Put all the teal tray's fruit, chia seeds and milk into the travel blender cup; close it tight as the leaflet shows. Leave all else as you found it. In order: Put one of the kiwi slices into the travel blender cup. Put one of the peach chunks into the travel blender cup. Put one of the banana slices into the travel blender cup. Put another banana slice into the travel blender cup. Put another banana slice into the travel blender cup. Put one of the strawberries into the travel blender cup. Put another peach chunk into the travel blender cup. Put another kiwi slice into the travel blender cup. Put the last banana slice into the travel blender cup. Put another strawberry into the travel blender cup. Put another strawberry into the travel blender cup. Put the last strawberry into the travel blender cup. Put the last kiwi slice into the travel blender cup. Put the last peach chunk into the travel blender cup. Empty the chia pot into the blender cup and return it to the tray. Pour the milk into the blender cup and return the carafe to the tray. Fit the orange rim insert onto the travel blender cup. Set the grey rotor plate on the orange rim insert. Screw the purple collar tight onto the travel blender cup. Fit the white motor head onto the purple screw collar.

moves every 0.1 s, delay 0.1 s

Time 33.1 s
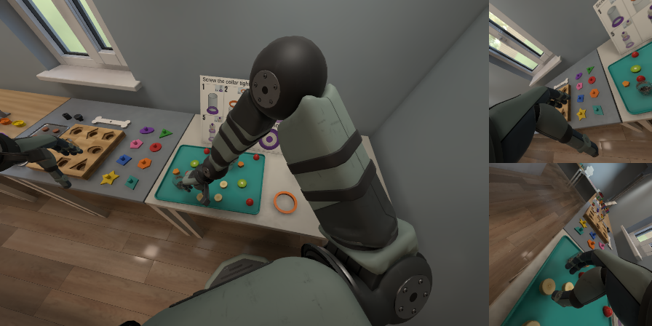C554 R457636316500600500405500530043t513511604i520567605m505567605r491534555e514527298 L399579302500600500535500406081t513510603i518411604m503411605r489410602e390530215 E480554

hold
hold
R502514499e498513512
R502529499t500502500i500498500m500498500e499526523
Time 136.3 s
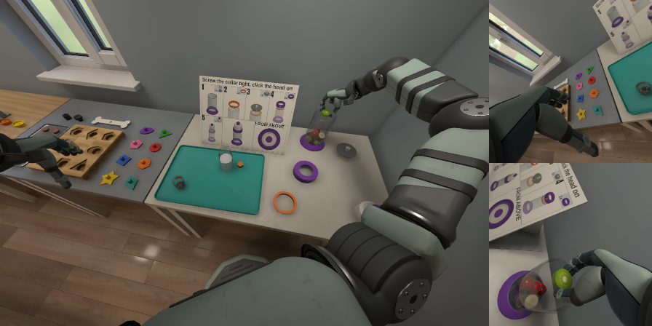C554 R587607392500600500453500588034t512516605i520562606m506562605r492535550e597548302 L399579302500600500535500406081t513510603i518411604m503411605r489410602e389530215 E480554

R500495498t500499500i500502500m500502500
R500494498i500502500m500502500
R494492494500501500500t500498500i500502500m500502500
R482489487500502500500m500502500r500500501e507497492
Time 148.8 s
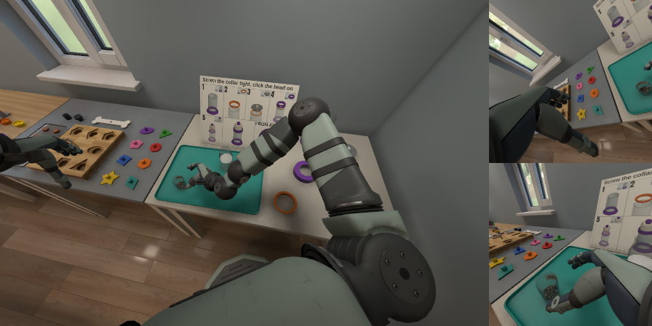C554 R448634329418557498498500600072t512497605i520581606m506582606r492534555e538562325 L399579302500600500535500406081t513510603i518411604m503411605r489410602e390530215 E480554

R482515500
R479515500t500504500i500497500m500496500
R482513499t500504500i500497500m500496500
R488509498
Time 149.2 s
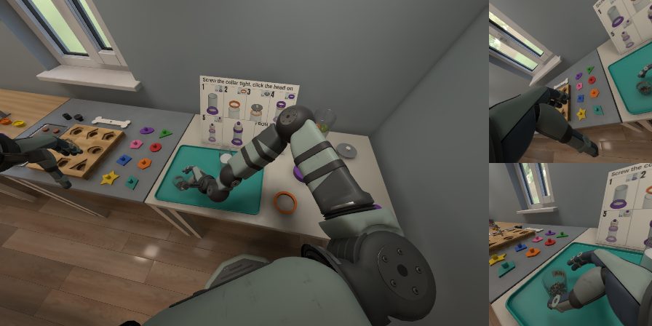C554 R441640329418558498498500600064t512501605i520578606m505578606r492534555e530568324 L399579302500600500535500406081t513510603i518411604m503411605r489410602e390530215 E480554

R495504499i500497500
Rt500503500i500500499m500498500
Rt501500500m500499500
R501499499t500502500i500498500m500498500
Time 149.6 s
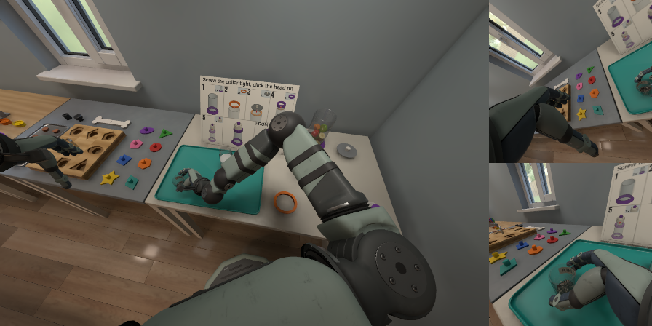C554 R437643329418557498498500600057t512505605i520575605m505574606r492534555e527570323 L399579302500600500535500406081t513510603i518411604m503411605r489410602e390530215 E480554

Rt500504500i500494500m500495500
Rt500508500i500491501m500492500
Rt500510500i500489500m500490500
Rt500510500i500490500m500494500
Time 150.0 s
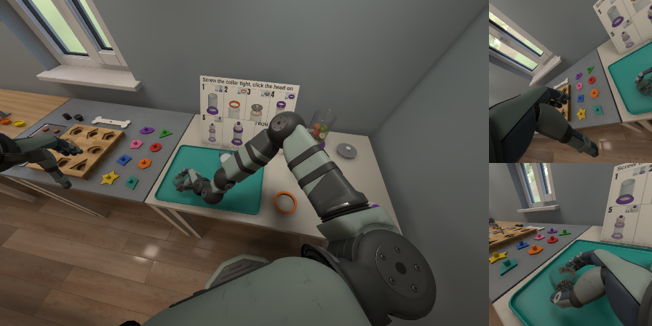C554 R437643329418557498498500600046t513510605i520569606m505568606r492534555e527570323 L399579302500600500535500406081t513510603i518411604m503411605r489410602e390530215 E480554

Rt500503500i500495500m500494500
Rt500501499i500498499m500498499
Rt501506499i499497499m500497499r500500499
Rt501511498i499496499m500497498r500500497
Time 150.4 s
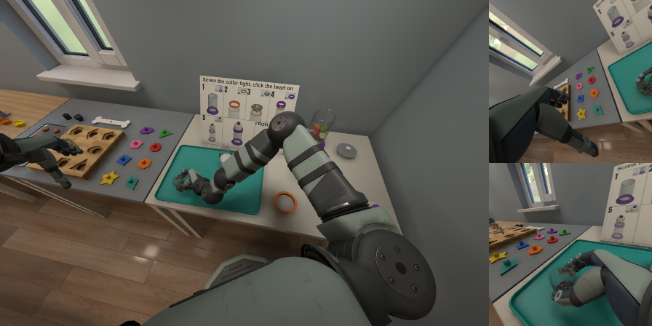C554 R437643329418557498498500600040t513512605i520564605m505563606r492534555e527570323 L399579302500600500535500406081t513510603i518411604m503411605r489410602e390530215 E480554

hold
Rt501511499i500494500m500495499
Rr500500498
Rr500500498
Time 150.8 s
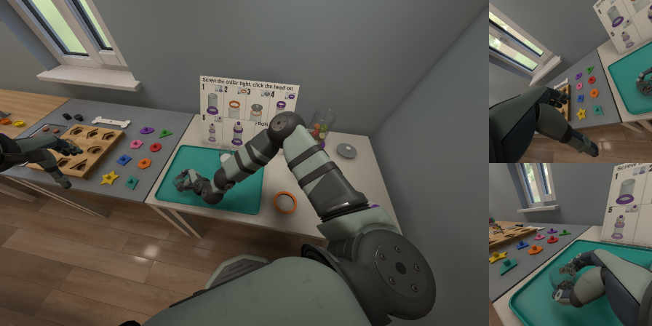C554 R437643329418557498498500600038t513513604i520565606m505564605r492534552e527570323 L399579302500600500535500406081t513510603i518411604m503411605r489410602e390530215 E480554

R502497500i499494499r500500498
R503488500501500499500
R506476501501501498500r500500498
R516466505502503497500
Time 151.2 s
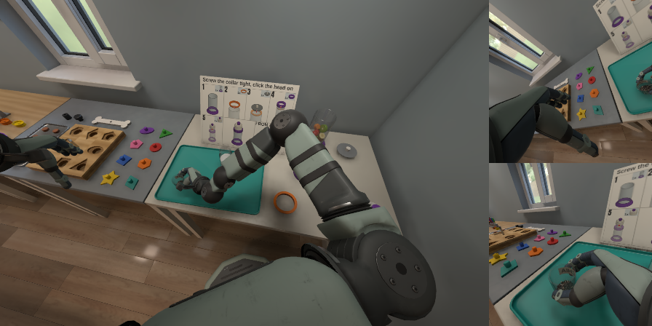C554 R438640329419558499498499600038t513513605i520564606m505563605r492534550e528569323 L399579301500600500535500406081t513510603i518411604m503411605r489410602e390530215 E480554

R526460510503504496500
R534460513503503496500r500501498
R539465515502503497500
R542469516502502497500e544479498
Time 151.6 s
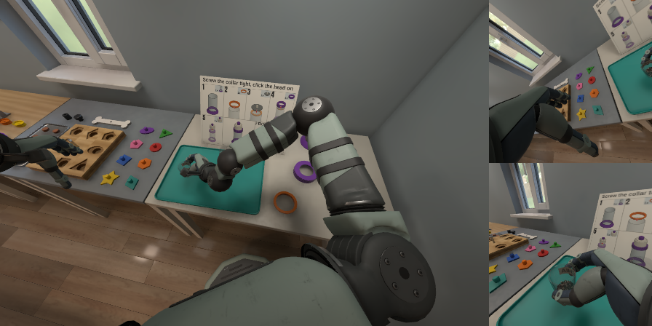C554 R450624334422563505503496600038t513513605i520564605m505563605r492534548e540561325 L399579302500600500535500406081t513510603i518411604m503411605r489410602e390530215 E480554

R543471517502502497500e547482495
R545474518502502497500t500511498r500501499
R545475518502502497500
R545476517501503497500
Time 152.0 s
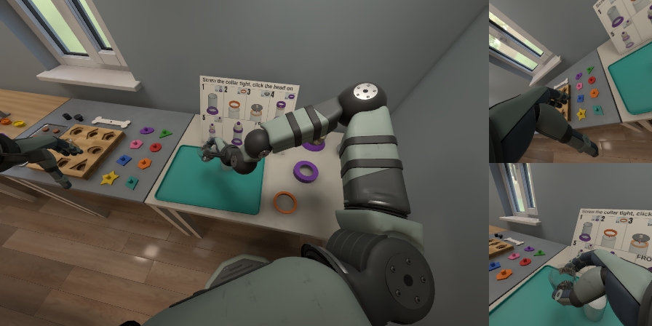C554 R469611342425566509506493600038t513513604i520564605m505563605r492535547e561553323 L399579302500600500535500406081t513510603i518411604m503411605r489410602e390530215 E480554

R544476517502503497500
R545476518502503497500e548501479
R546478518502502497500
R547479518502502496500
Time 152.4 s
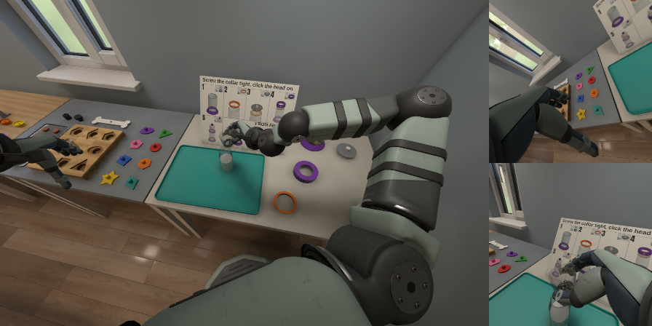C554 R489601350429569514510490599038t512513604i520564605m505563605r492536547e583550314 L399579302500600500535500406081t513510603i518411604m503411605r489410602e389530215 E480554

R548480519502503496500
R547483519502503497500
R547484519502503497500t501510499
R548485519503503496500
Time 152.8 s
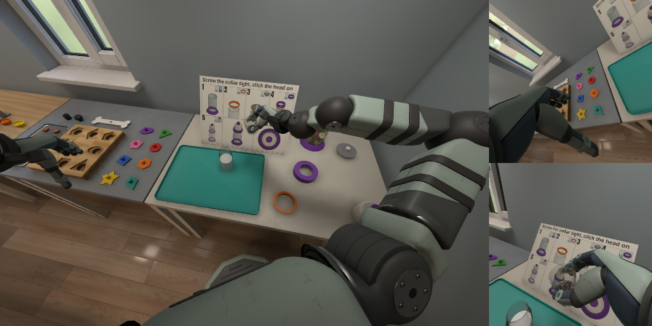C554 R510593359433572519513487598038t512513604i520564605m505563605r492536547e601555302 L399579302500600500535500406081t513510603i518411604m503411605r489410602e389530215 E480554

R548487520503503496500
R548489520502503496500
R548491519502503497500
R549493519502503497500
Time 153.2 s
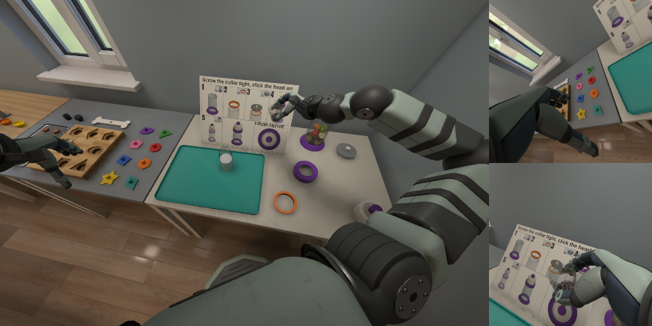C554 R531588368438575524516483597038t512513604i520564605m505563605r492536547e610562292 L399579302500600500535500406081t513510603i518411604m503411605r489410602e389530215 E480554

R550494520502503496500
R549496520503503496500
R548498519503503496500
R549500520502503496500
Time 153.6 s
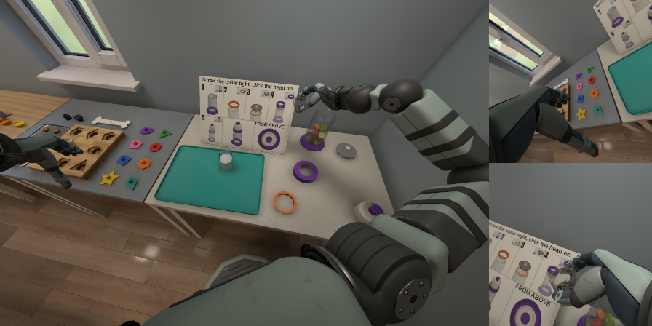C554 R553587378443577529519478596038t512513604i520564605m505563605r492536547e615569286 L399579302500600500535500406081t513510603i518411604m503411605r489410602e389530215 E480554

R549501520502503497500
R549502519502503497500
R549503519502503497500
R548504519502502497500
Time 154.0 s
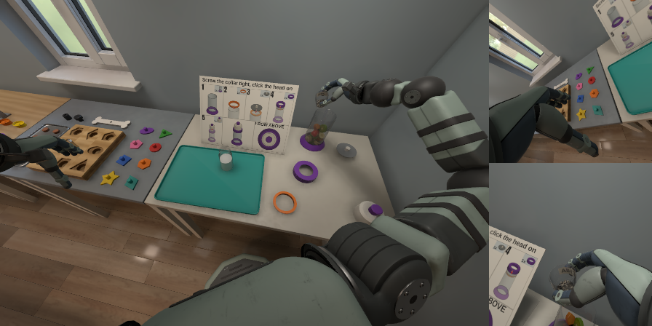C554 R576588387448579533522475594038t512513604i520564605m505563605r492536547e616572284 L399579302500600500535500406081t513510603i518411604m503411605r489410602e389530215 E480554

R548506519502502497500
R546509519502503497500t502511499
R541512516502504496500
R528513511503504496500
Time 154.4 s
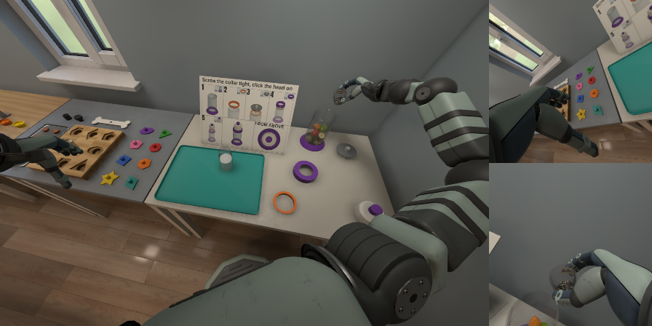C554 R597592396453580537524472593038t513513604i520564605m505563605r492536547e615570286 L399579302500600500535500406081t513510603i518411604m503411605r489410602e389530215 E480554

R516514505503503496500
R506509501
hold
R499498498500501500500
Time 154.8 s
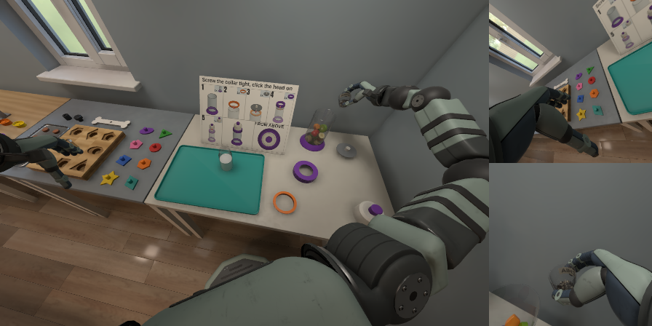C554 R604597399458581541526468591038t513513605i520564605m505563605r492536547e614570287 L399579302500600500535500406081t513510603i518411604m503411605r489410602e389530215 E480554

R499498498
hold
hold
hold
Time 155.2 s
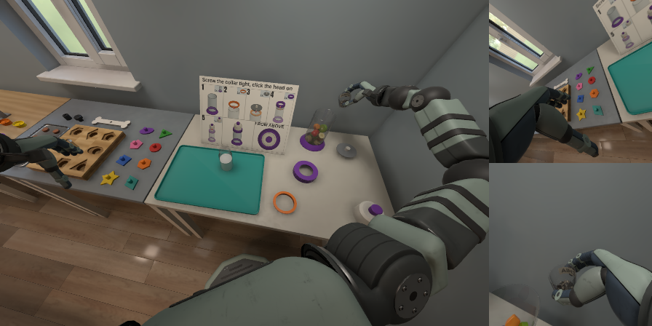C554 R604597399458581541526468591038t513513605i520564605m505563605r492536547e614570287 L399579302500600500535500406081t513510603i518411604m503411605r489410602e389530215 E480554

hold
R498498498
hold
hold
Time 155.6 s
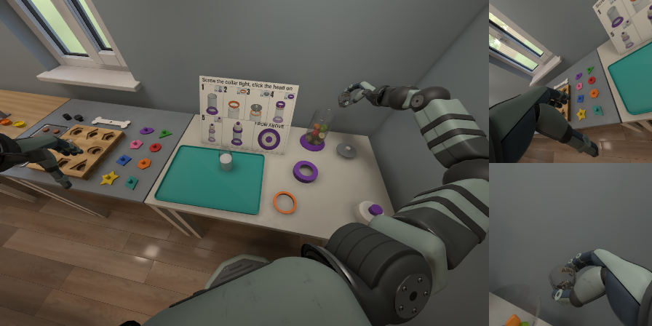C554 R603597399458581541526468591038t513513605i520564605m505563605r492536547e614570287 L399579302500600500535500406081t513510603i518411604m503411605r489410602e389530215 E480554

hold
R498498496502500495500
R497498494504500489500
R494500494506500484500
R491503495508500480500t500510498i500495499
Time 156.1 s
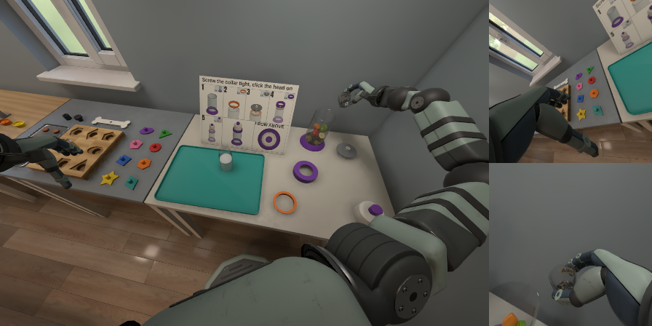C554 R603597398465583543524463590038t513513605i520564605m505563605r492536547e615572285 L399579302500600500535500406081t513510603i518411604m503411605r489410602e389530215 E480554

R489504495509500477500
R488504494509500475500
R488503494509500475500
R487502494509500475500
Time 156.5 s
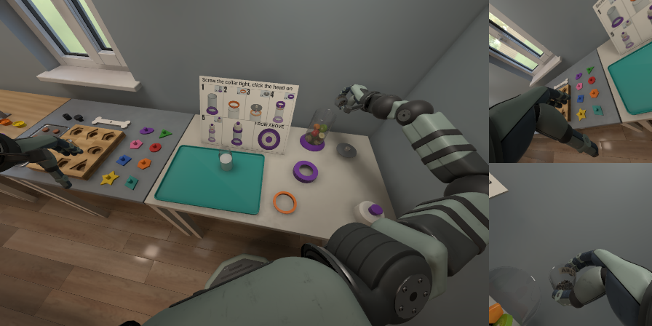C554 R600599396493584554508447584038t513513604i520564605m505563605r492536547e617577281 L399579302500600500535500406081t513510603i518411604m503411605r489410602e389530215 E480554

R488501494509500475500
R489500495509500475500
R490500495509500476500
R491499496508500478500
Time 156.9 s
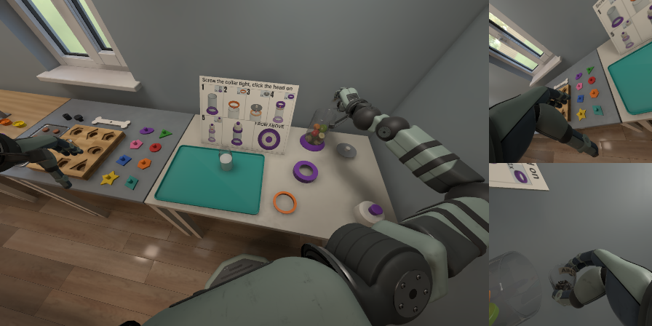C554 R596600395525572565485437576038t513513604i520564605m505563605r492536547e618579279 L399579302500600500535500406081t513510603i518411604m503411605r489410602e389530215 E480554

R492499496507500481500
R493499497506500485500
R495500497505500487500
R496499497505500489500
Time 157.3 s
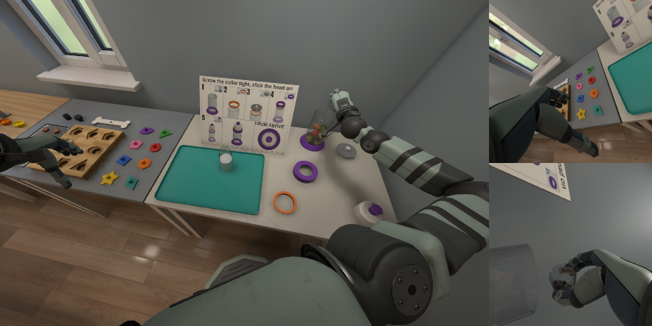C554 R593599394543555572466436569038t513513604i520564605m505563605r492536547e618579280 L399579302500600500535500406081t513510603i518411604m503411605r489410602e389530215 E480554

R496499497504500490500
R496499498503500491500
R496499498503500492500
R497499498504500491500
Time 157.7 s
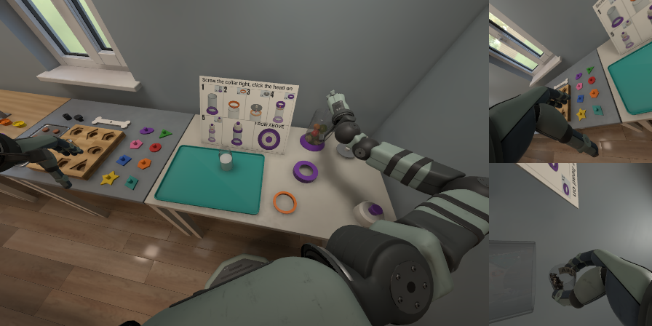C554 R591599393551543574456439566038t513513604i520564605m505563605r492536547e617578282 L399579302500600500535500406081t513510603i518411604m503411605r489410602e389530215 E480554

R497500498504500491500
R497500498503500492500
R497499497503500492500
R497499497503500491500
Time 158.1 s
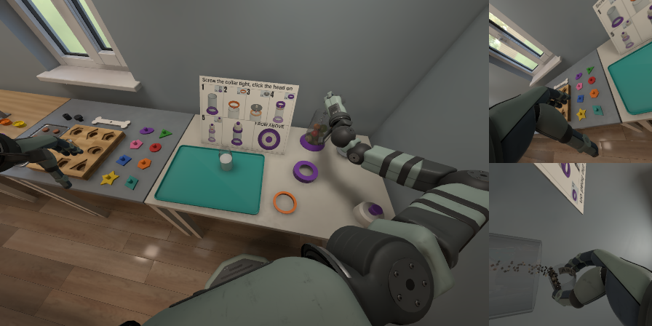C554 R590599393556532576448442563038t513513604i520564605m505563605r492536547e615576285 L399579302500600500535500406081t513510603i518411604m503411605r489410602e389530215 E480554

R497500498503500491500
R496500498503500492500
R497500497503500492500
R497500497503500492500
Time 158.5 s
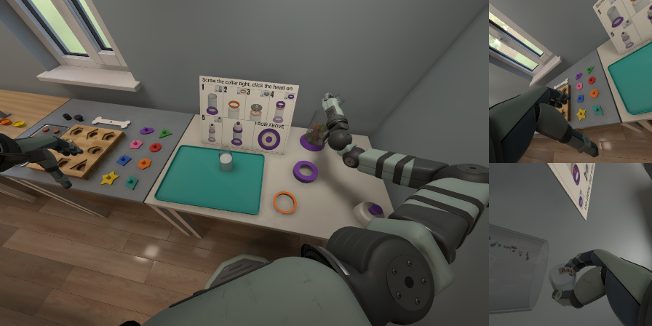C554 R589599393559521578441446560038t513513604i520564605m505563605r492536547e614575288 L399579302500600500535500406081t513510603i518411604m503411605r489410602e389530215 E480554

R498500498503500493500e495501508
R498500499502500495500
hold
R499498499501500499500
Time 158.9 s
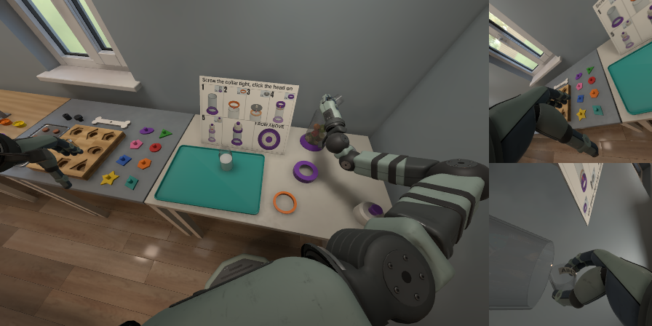C554 R588599392561512578435451558038t513513604i520564605m505563605r492536547e612576291 L399579302500600500535500406081t513510603i518411604m503411605r489410602e389530215 E480554

hold
hold
hold
R502497499498500507500
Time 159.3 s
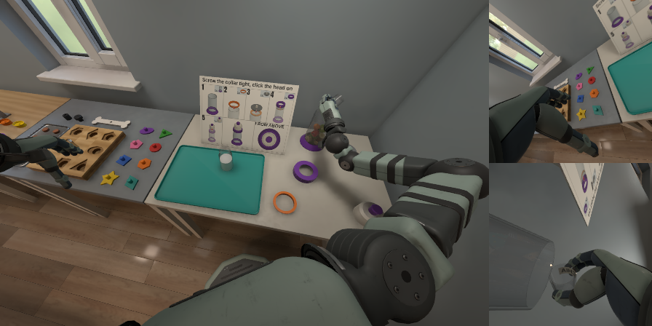C554 R588599392561511578435451558038t513513604i520564605m505563605r492536547e612575291 L399579302500600500535500406081t513510603i518411604m503411605r489410602e389530215 E480554

R504495500495500514500
R507493501493500519500
R509493502491500524500
R510494502490500528500
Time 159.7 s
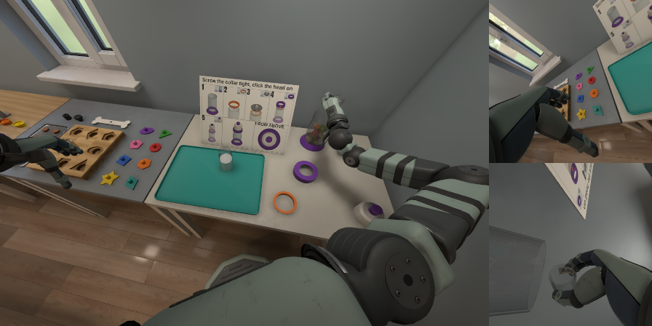C554 R590598393558527577445444561038t513513604i520564605m505563605r492536547e615576286 L399579302500600500535500406081t513510603i518411604m503411605r489410602e389530215 E480554

R511494503489499531500
R512496503488499532500
R512498503488500532500
R512499503488500531500
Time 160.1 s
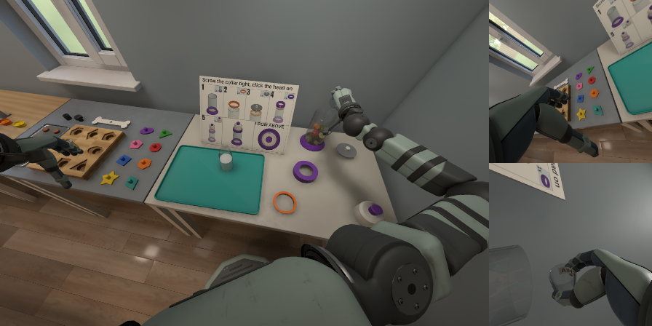C554 R594597395536562570473435571038t513513604i520564605m505563605r492536547e618579279 L399579302500600500535500406081t513510603i518411604m503411605r489410602e389530215 E480554

R513498503488500532500
R514497503488500532500
R510495502488499530500
R488492494492498520500
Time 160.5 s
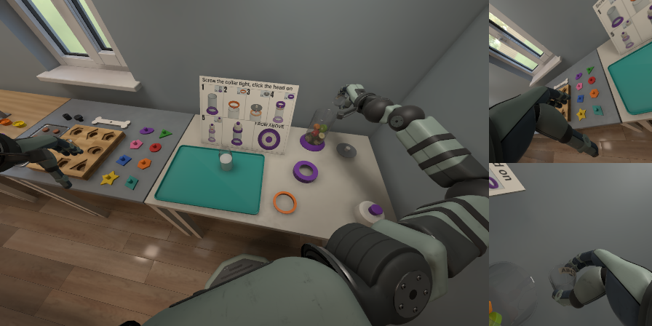C554 R599597396500583557504444582038t513513604i520564605m505563605r492536547e617577280 L399579302500600500535500406081t513510603i518411604m503411605r489410602e389530215 E480554

R465489485495498510500
R454487480496498506500
R452486479497498505500
R453487479497497505500
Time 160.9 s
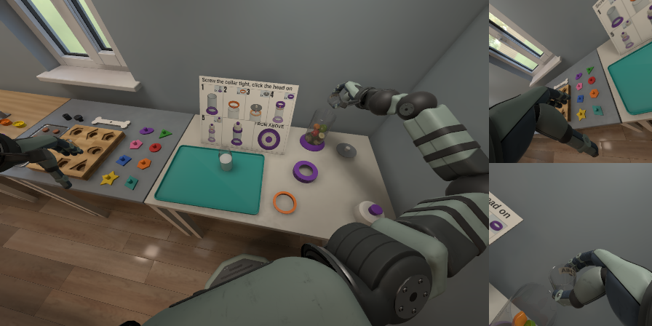C554 R587593391480586548513454588038t513513604i520564605m505563605r492536547e617575281 L399579302500600500535500406081t513510603i518411604m503411605r489410602e389530215 E480554

R454488480497497505500
R454488480497497506500
R453488479496497506500
R452490479496497506500
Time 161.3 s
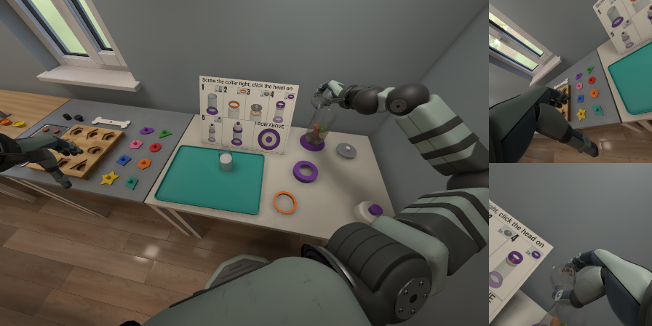C554 R566588382471586543513459590038t513513604i520564605m505563605r492536547e616571284 L399579302500600500535500406081t513510603i518411604m503411605r489410602e389530215 E480554

R452491479496497506500
R453493479496497506500
R453496479497497506500
R453499480497497506500
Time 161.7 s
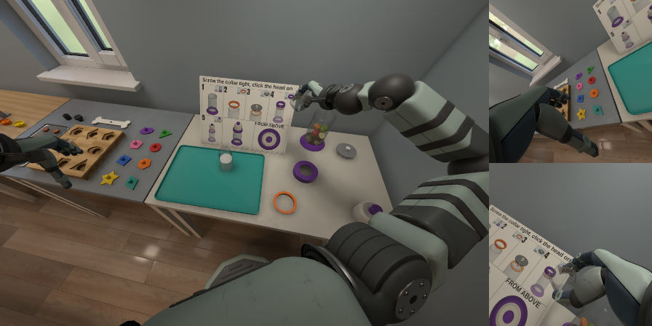C554 R545585373462585536512466593038t513513604i520564605m505563605r492536547e612563290 L399579302500600500535500406081t513510603i518411604m503411605r489410602e389530215 E480554

R452501480496497506500e481481520
R453504480496497506500
R454507480496497506500
R454509479496497507500
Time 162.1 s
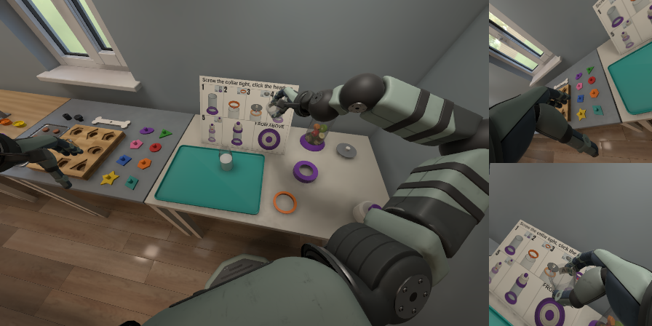C554 R524585365453583530511471595038t513513604i520564605m505563605r492536547e604554298 L399579302500600500535500406081t513510603i518411604m503411605r489410602e389530215 E480554

R455512479496497507500
R456515480496497506500
R455517481497498506500
R456519481497498506500
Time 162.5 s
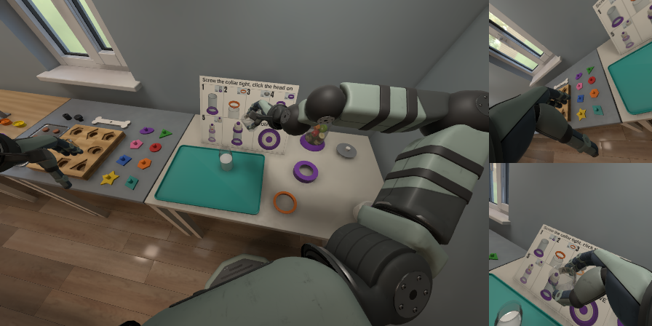C554 R503591356444580523509478597038t513513604i520564605m505563605r492536547e591546307 L399579302500600500535500406081t513510603i518411604m503411605r489410602e389530215 E480554

R458521482496497506500e462500521
R459523482496497506500e461506521
R461525482497497506500
R461526482497497506500
